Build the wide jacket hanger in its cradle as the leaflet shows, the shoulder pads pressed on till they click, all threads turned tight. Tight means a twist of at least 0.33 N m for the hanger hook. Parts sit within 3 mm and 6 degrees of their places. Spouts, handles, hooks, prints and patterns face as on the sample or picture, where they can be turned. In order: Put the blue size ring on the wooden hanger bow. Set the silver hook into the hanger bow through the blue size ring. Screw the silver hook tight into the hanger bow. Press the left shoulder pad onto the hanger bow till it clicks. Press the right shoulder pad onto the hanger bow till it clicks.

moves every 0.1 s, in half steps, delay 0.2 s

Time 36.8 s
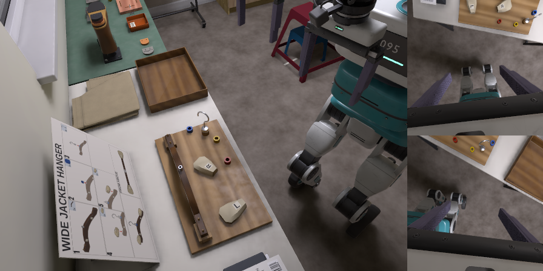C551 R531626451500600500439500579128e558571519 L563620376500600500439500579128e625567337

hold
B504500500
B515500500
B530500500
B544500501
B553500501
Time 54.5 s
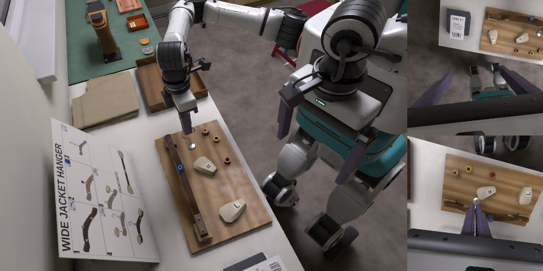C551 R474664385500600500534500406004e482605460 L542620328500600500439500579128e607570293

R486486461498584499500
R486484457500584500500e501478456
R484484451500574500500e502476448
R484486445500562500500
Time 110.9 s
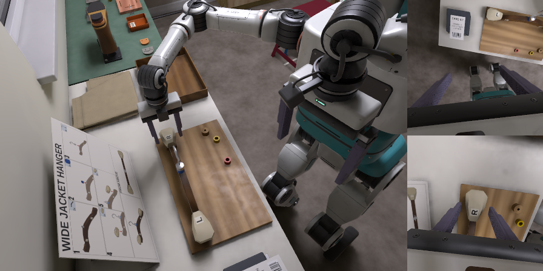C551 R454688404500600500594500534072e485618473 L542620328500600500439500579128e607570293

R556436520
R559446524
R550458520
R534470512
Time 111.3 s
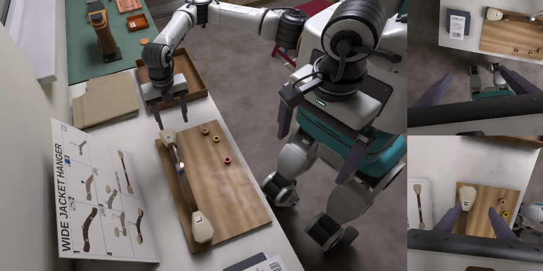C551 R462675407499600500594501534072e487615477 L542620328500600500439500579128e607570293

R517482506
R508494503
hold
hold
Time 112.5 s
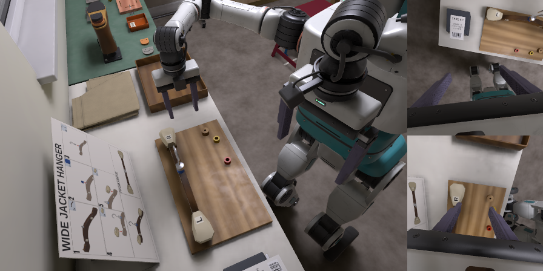C551 R470668410500600500594500534072e489614481 L542620328500600500439500579128e607570293

done
